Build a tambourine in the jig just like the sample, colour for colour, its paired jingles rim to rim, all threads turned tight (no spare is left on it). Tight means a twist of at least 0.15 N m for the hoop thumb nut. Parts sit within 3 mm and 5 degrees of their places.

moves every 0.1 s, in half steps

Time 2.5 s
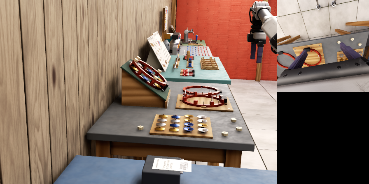C514 R639564648501600499492499400110e637533563

hold
B502498500
B507492500
B515484500
B522476500
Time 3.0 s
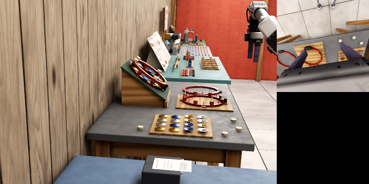C514 R636564653500600500492500400110e634533566

B528470501
B532465501
B534462501
B535461501
B535462501
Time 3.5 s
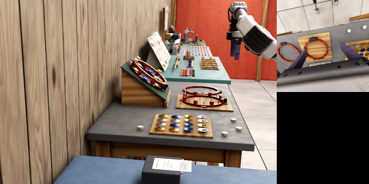C514 R619564673501600499492499400110e619533586

B532465500
B528470500
B522476500
B516482501
B509490500
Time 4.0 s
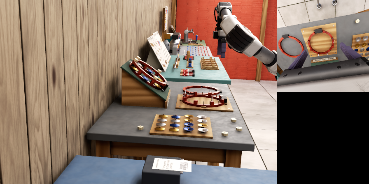C514 R607564688501600499492499400110e606533602

hold
hold
hold
hold
hold
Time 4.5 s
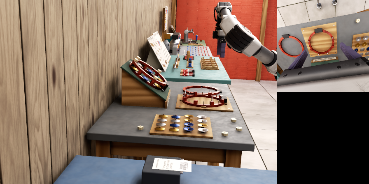C514 R608564688501600499492499400110e605533603

hold
R489510483500492500460
R473524464500484500460
R460538443500480500460
R451546431500480500500
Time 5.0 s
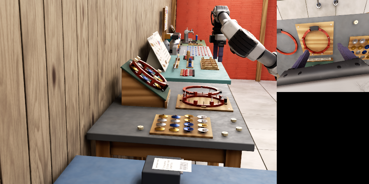C514 R601570679501600500504500400088e607537595

R448550424500482500460
R446550424500482500500e543524431
R446550424500480502500e556504436
R446548422498480502500e550514442
R446548422498482500500e537532451
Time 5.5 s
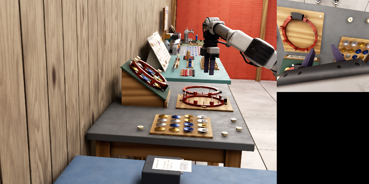C514 R587583658501600500521500402055e618545578

R444550424500482500500e531538458
R446550424500482502500e539516461
R446550424500480502500e544498467
R446548422500480500500e536508471
R446550424500482500500e524524476
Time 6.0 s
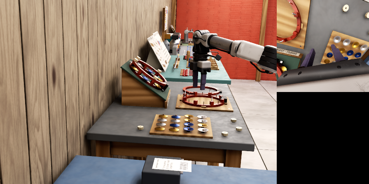C514 R573597637501600500538500408055e628550568

R449556425500482502500
R451560429498480502500
R460564441498480500500
R469566458500482500500
R482558477500482502500
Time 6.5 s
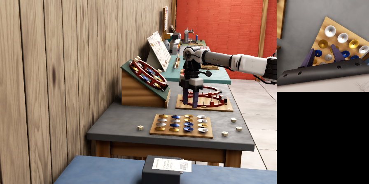C514 R562614622501600500554500416055e631559564

R493542490500482502500
R498522496500488502500
hold
R500500502500500500500
hold
